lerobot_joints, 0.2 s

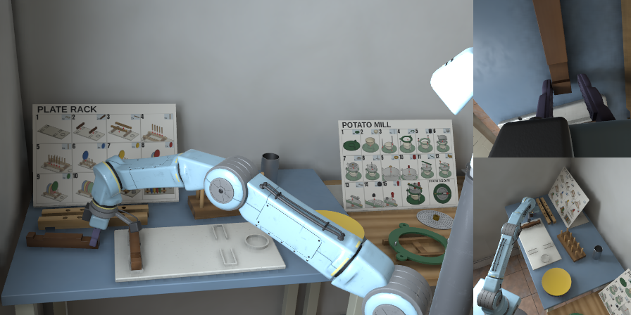R joints -9 62 2 47 -11 67 -51, 788 149 877, 22 17 -96, 63 -78 0, 36. Torso joints 467. Camera -153 886 1638, 52 -75 -40, -80 -59 6
{"j1.pos": -8.8, "j2.pos": 62.4, "j3.pos": 2.3, "j4.pos": 46.9, "j5.pos": -11.4, "j6.pos": 66.7, "j7.pos": -50.8, "grip.pos": 50, "t1.pos": 467.1}

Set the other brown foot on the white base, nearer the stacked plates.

{"j1.pos": -8.7, "j2.pos": 62.5, "j3.pos": 2.3, "j4.pos": 47.1, "j5.pos": -11.3, "j6.pos": 66.2, "j7.pos": -50.6, "grip.pos": 50, "t1.pos": 467.1}
